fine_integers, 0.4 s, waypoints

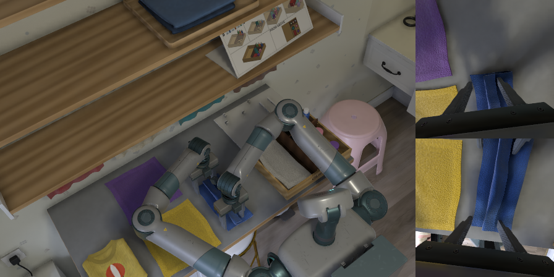R 395 119 23, 0 0 -100, 0 -100 0, 74. L 592 115 23, 0 0 -100, -1 -100 0, 74. Base. Camera -320 573 1588, 55 -30 -78, -57 -82 -8
39496,11904,2322,-31414,70,43,7384,59215,11524,2328,31400,-98,-32,7381,0,0,0

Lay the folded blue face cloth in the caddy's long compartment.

39453,18524,3219,-31412,56,36,7382,59237,18153,3230,31402,-93,-33,7379,8,12,2
